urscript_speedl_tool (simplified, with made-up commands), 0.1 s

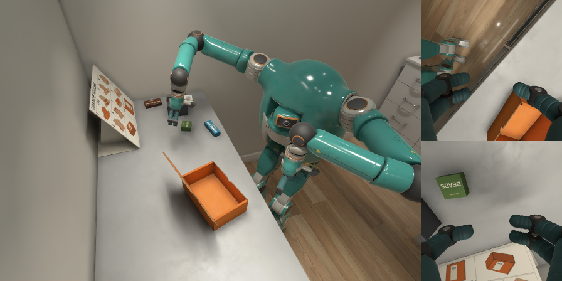R -159 706 914, -17 98 8, -14 6 -99, 45, tips 0 -32 129, 12 30 130, -12 30 130. L 268 683 518, 0 100 0, -58 0 -81, 56, tips 0 37 135, 12 -36 136, -12 -36 135. Base. Camera 831, 1 68 74, 100 -2 0

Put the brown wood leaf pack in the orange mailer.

right: speedl(in_tool([-0.173, -0.185, 0.050, 0.13, -0.07, 0.72]), a=5)
right: rq_move(165)
right: set_thumb([0.000, 0.000, 0.000])
right: set_index([0.000, 0.000, 0.000])
right: set_middle([0.000, 0.000, 0.000])
left: speedl(in_tool([0.000, 0.000, 0.000, 0.00, 0.00, 0.00]), a=5)
left: rq_move(141)
left: set_thumb([0.000, 0.000, 0.000])
left: set_index([0.000, 0.000, 0.000])
left: set_middle([0.000, 0.000, 0.000])
set_base([0.000, 0.000, 0.00])
